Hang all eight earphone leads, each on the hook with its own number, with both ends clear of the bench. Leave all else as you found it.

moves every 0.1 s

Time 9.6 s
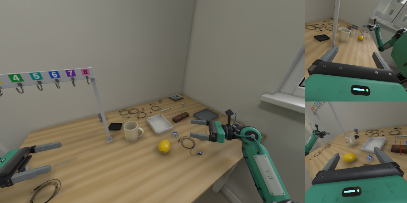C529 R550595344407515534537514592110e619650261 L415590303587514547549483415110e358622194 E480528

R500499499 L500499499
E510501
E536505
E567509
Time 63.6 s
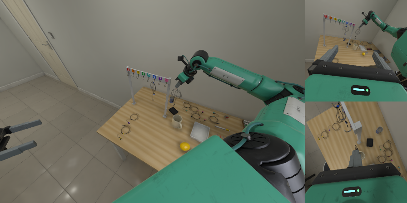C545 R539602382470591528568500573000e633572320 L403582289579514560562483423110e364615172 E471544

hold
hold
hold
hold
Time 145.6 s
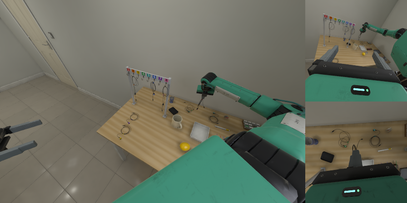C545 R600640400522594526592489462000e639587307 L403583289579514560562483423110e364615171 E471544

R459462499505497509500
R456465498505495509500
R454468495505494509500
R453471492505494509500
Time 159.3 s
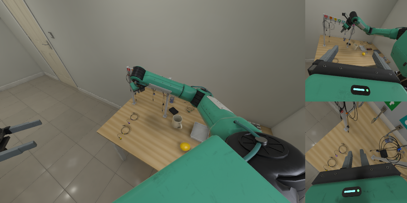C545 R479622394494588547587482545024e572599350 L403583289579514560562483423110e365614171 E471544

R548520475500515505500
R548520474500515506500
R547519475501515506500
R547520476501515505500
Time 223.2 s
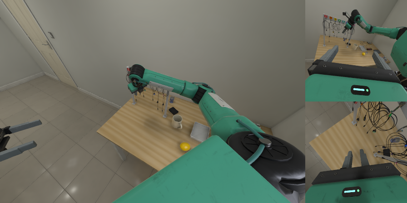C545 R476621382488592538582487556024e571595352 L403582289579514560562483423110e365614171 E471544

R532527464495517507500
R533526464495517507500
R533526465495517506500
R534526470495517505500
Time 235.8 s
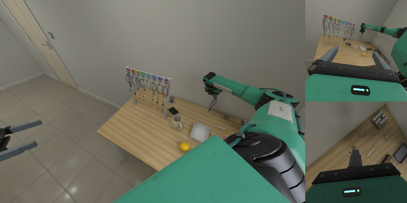C545 R630646406552585495549466419000e630581321 L403583289579514560562483423110e364615171 E471544

R455472506498489508500
R453475506500488509500
R451475506501487510500
R451475506501487510500
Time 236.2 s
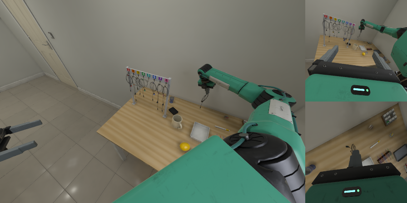C545 R610635409540591503567473431000e628580324 L403583289579514560562483423110e364615171 E471544

R451477502501487510500
R453479499501487509500
R454481494501486509500
R456484490501486509500
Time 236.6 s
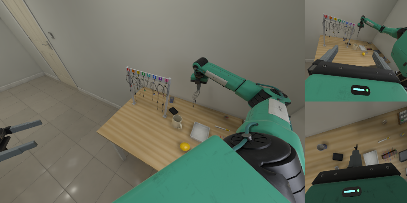C545 R589626408526596511582484446000e627581326 L403583289579514560562483423110e364615171 E471544

R457486485501486509500
R457488481501486509500
R459490477501485509500
R460492475501485508500
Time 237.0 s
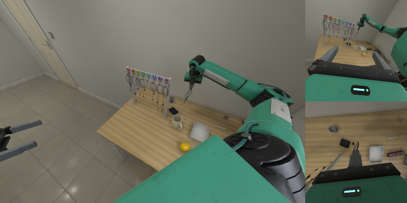C545 R571621401510598516594496465000e628580325 L403583289579514560562483423110e364615171 E471544

R461493473502485508500
R460493473502485508500
R460492473503485508500
R460492473503485508500
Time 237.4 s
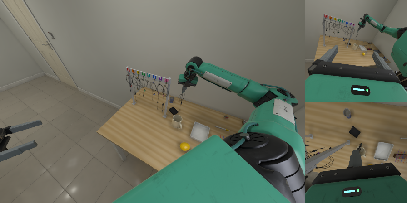C545 R553618389495598521599508487000e629579323 L403583289579514560562483423110e364615171 E471544

R461492475503485507500
R460491477504485506500
R461490482505485504500
R461490486506485502500
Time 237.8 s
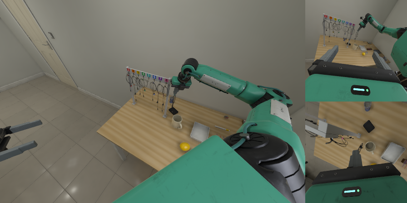C545 R536614380482595524598516511000e626582326 L403583289579514560562483423110e364615172 E471544

R461489491506485500500
R460488496507485498500e466517525
R460488502507485495500e459515529
R461487506507485493500e456512529
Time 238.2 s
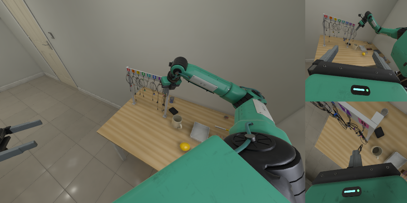C545 R521610378478594528594512531000e613589335 L403583289578514560562483423110e364615171 E471544

R461486509507485492500
R461486511507485491500
R461486511507485491500
R462485510507486491500
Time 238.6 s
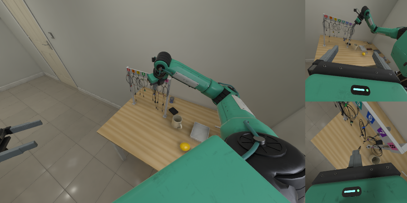C545 R502605383484593533583495555000e593591346 L403583289579514560562483423110e365615171 E471544

R462485510506486491500e458483521
R464486511506486491500e463478518
R469487513506486491500e467481514
R476490515505487492500
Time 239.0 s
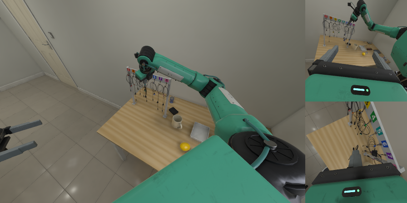C545 R486599388489592539568479570000e577583354 L403583289579514560562483423110e365615171 E471544

R487492518504489494500
R497494519503490496500
R505497519503492498500
R509498518502494499500
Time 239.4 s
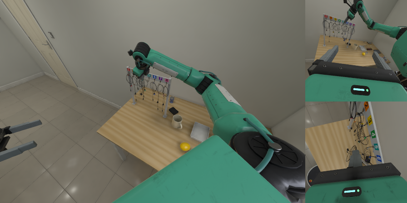C545 R482597396489590542555471578000e573580355 L403583289579514560562483423110e365614171 E471544

R508499513501496499500
R506499507501497500500
R503499502
R502499500
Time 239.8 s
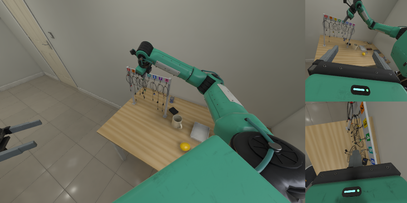C545 R484597400488590542551469580000e575579355 L403583289579514560562483423110e365614171 E471544

hold
hold
hold
hold
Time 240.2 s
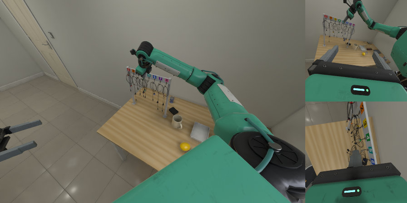C545 R484597400487590542551469580000e575579355 L403583289579514560562483423110e365614171 E471544

hold
hold
hold
hold
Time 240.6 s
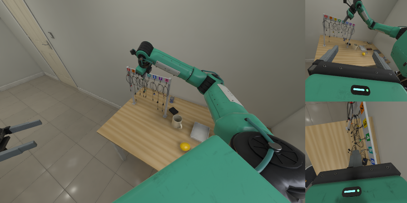C545 R484597400487590542551469580000e575579355 L403583289579514560562483423110e365614171 E471544

hold
hold
hold
hold
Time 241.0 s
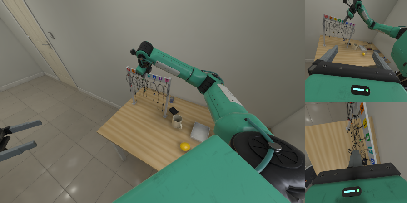C545 R484597400487590542551469580000e575579355 L403583289579514560562483423110e365614171 E471544

hold
hold
hold
hold
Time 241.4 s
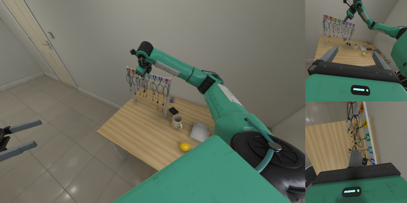C545 R484597400487590542551469580000e575579355 L403583289579514560562483423110e365614171 E471544

hold
hold
hold
hold
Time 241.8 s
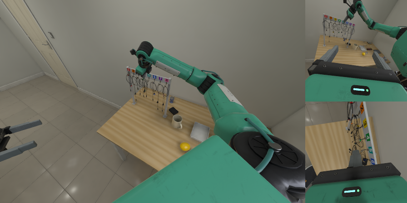C545 R484597400487590542551469580000e575579355 L403583289579514560562483423110e365614171 E471544

hold
hold
hold
hold
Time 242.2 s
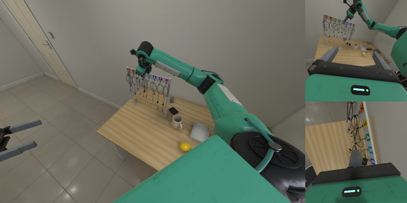C545 R484597400487590542551469580000e575579355 L403583289579514560562483423110e365614171 E471544

hold
hold
hold
hold
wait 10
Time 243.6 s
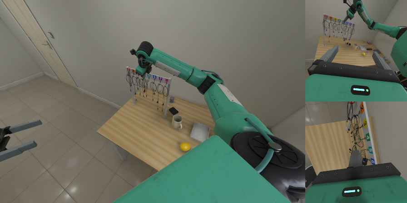C545 R484597400487590542551469580000e575579355 L403583289579514560562483423110e365614171 E471544

hold
hold
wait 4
R502496503
R504492507500501499500
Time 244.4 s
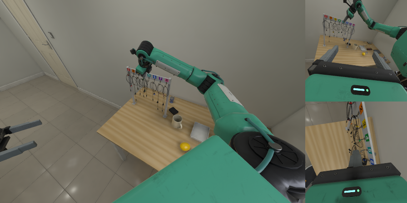C545 R485596401488590542551469580000e575579355 L403583289579514560562483423110e365614171 E471544

R507492511
R508494515
R509497516
R508501515
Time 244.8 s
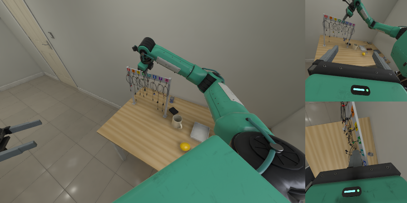C545 R488594408489590542551469580000e575577355 L403583289579514560562483423110e365614171 E471544

R504508511
R499515506
R497519503
R497519502
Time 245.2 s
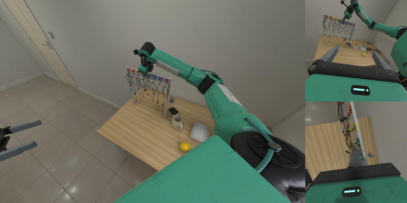C545 R487601411489590542551469580000e575579355 L403583289579514560562483423110e365614171 E471544

R498517500
R499514499
R500511499
R501507499500500500510
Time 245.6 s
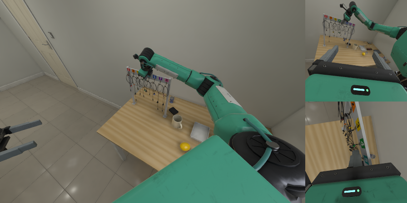C545 R486607411489590542551469580000e575582354 L403583289579514560562483423110e365614171 E471544

R501502499500500500509
R501500499
hold
hold
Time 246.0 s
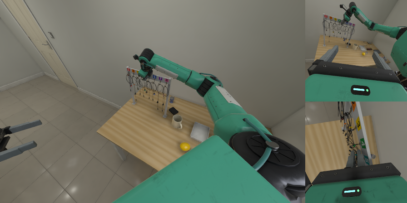C545 R486608411489590542551469580008e575583354 L403583289579514560562483423110e365614171 E471544

hold
hold
hold
hold
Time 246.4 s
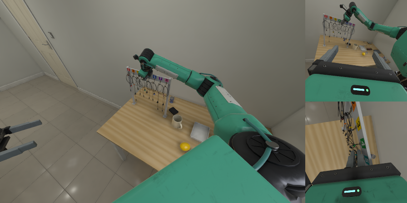C545 R486608411489590542551469580008e575583354 L403583289579514560562483423110e365614171 E471544

hold
hold
hold
hold
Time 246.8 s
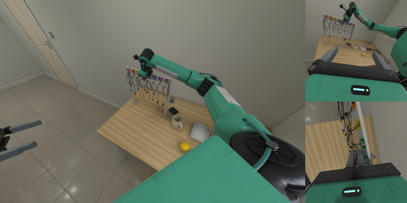C545 R486608411489590542551469580008e575583354 L403583289579514560562483423110e365614171 E471544

hold
hold
hold
hold
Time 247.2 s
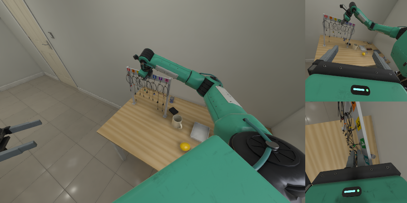C545 R486608411489590542551469580008e575583354 L403583289579514560562483423110e365614171 E471544

hold
hold
hold
hold
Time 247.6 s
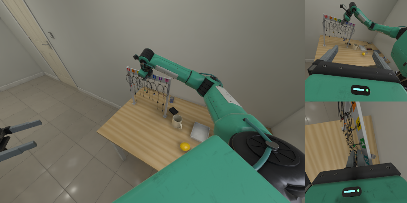C545 R486608411489590542551469580008e575583354 L403583289579514560562483423110e365614171 E471544

hold
hold
hold
Re500494501
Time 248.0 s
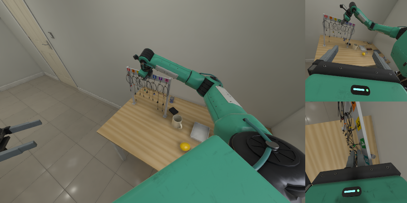C545 R486608411489590542551469580008e575583354 L403583289579514560562483423110e365615171 E471544

Re504483502
Re505475503
R502499499e507473502
Re504474502
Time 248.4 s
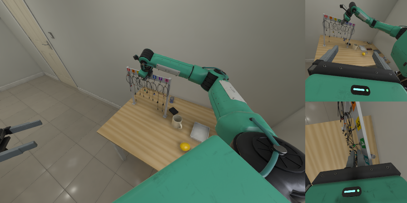C545 R486608411489590542551469580008e578574355 L403583289579514560562483423110e365615171 E471544

Re504473501
R502499500e502473501
Re501475500 Le500501501
Re499481500
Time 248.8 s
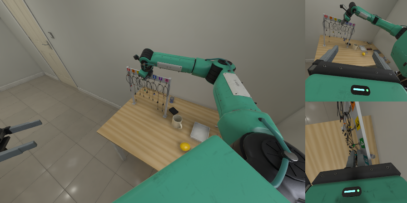C545 R486608411489590542551469580008e580562355 L403583289578514560562483423110e365615171 E471544

hold
R501499499
hold
hold
R498498494
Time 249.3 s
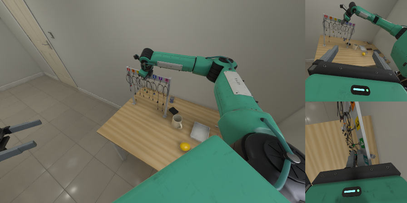C545 R486608411489590542551469580008e580559355 L403582289579514560562483423110e365614171 E471544

R494496487500500500516
R488493478
R483491472
R479491471501503500500
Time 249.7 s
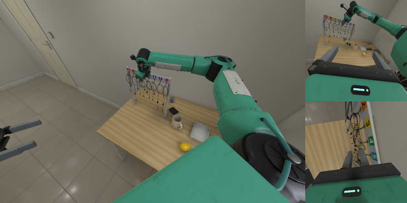C545 R482606404489590542551469580024e578558356 L403582289579514560562483423110e365614171 E471544

R479492474502505501500
R480494480502508501500
R482495487503512501500
R482496491504514501500
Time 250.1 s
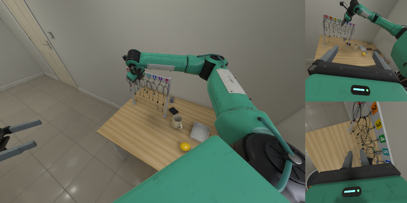C545 R472603394493588546561467572024e568557357 L403582289579514560562483423110e365614171 E471544

R483497493505515502500
R483497494505515502500
R483498494505515502500
R483497494506515502500
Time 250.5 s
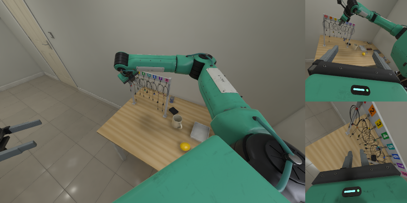C545 R464602391503585552576464554024e556556358 L403582289579514560562483423110e365614171 E471544

R483497494507514503500e470496499
R484497494507514503500e471497499
R485497495507514504500
R488499498508513504500
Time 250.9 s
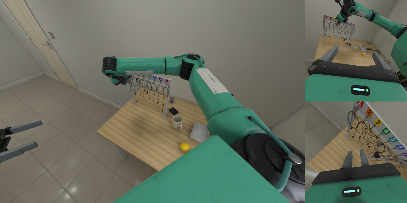C545 R457603389511580559588464532024e544557358 L404584289579514560562483423110e366615171 E471544

R491503502509513504500
R494503506510512505500
R497505509511511505500
R501506513512511505500
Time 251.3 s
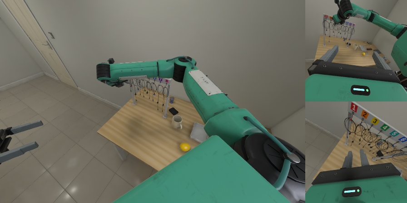C545 R453605392518572567594467510024e537559357 L404584289579514560562483423110e366615171 E471544

R504508516512510506500e492501498
R506509518513509506500e494496499
R507508520514508506500e495500499
R508509520514508507500e496501499
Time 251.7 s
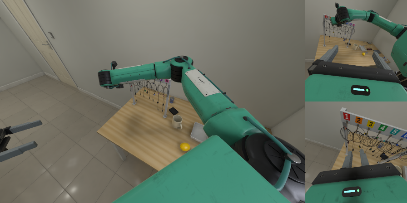C545 R455608400523560577596475490024e534558356 L404583289578514560562483423110e365615171 E471544

R509512519513508507500e494500498
R507509520514507508500e491496498 Le500500503
R507510519514506508500e491499498
R507508517512505507500e493505499
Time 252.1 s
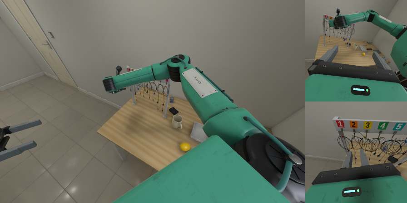C545 R457613408526546585596490475024e532557355 L404583289579514560562483423110e365615171 E471544

R507508514510504506500e494510499 Le500501502
R505504509507503504500e493504498
R503503506505502503500e494502498 Le498503503
Re496499499
